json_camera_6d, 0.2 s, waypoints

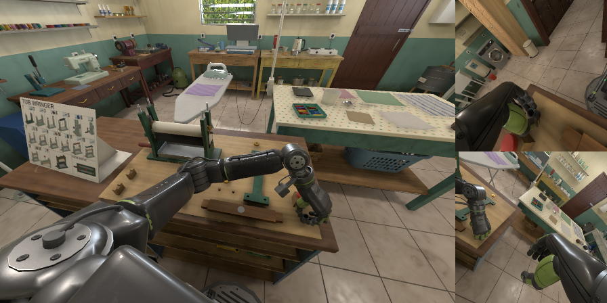R 438 89 175, 0 74 67, 19 -66 73, 34, tips 15 22 125, 21 72 125, 4 71 125, -12 72 121, -27 74 109. L 252 214 490, 0 75 67, -76 -43 48, 15, tips 15 -30 124, 21 -59 125, 4 -62 125, -13 -55 122, -28 -57 110. Base. Head 26 42. Camera 527, 0 -74 -67
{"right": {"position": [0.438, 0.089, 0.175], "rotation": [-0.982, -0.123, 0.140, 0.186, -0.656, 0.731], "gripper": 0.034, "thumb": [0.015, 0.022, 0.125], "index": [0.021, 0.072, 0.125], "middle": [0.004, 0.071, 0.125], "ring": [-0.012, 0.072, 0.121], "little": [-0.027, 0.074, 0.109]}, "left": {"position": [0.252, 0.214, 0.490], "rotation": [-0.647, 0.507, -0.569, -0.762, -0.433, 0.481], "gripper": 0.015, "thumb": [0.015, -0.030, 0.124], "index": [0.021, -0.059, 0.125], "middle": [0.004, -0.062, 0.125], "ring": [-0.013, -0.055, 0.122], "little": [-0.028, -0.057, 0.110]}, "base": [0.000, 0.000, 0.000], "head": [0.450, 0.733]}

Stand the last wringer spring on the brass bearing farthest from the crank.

{"right": {"position": [0.438, 0.089, 0.175], "rotation": [-0.983, -0.116, 0.143, 0.184, -0.659, 0.729], "gripper": 0.034, "thumb": [0.015, 0.022, 0.125], "index": [0.021, 0.072, 0.125], "middle": [0.004, 0.071, 0.125], "ring": [-0.012, 0.072, 0.121], "little": [-0.027, 0.074, 0.109]}, "left": {"position": [0.252, 0.211, 0.487], "rotation": [-0.646, 0.505, -0.572, -0.763, -0.425, 0.486], "gripper": 0.000, "thumb": [0.016, -0.036, 0.123], "index": [0.021, -0.056, 0.124], "middle": [0.004, -0.060, 0.124], "ring": [-0.013, -0.054, 0.122], "little": [-0.027, -0.056, 0.110]}, "base": [0.000, 0.000, 0.000], "head": [0.450, 0.733]}
